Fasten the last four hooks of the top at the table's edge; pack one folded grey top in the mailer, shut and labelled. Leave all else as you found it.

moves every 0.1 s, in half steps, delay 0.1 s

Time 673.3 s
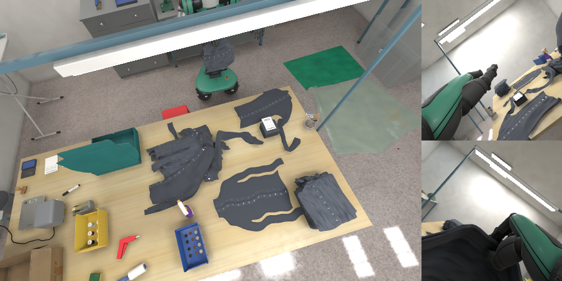C564 R491758573533562429526422443007t515526624i521548625m504548623r488547622l473549609e409800650 L570776603504571429497571571000t564405579i523420605m505416611r487421606l468432591e604760732

B491454506
B492457505
B493460505
B493463505
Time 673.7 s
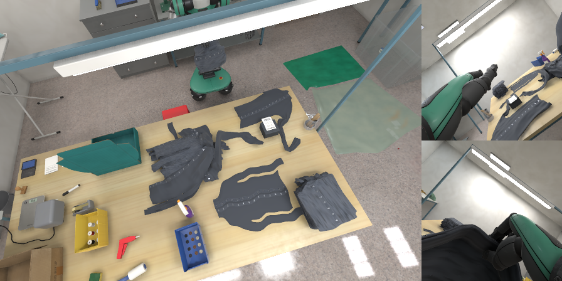C564 R474758573534562429527422444007t515526624i521548625m504548623r488547622l473549609e391800648 L552776604505571429496571571000t564405579i523420605m505416611r487421606l468432591e585760733

B494467505
B494470504
B495473503
B495476503
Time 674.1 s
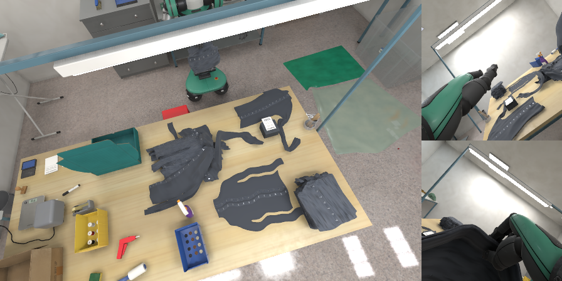C564 R462758572535562430528422444007t515526624i521548625m504548623r488547622l473549609e378800646 L540776605506571430495571571000t564405579i523420605m505416611r487421606l468432591e571760734

B496480503
B497484502
B498488501
B498492501
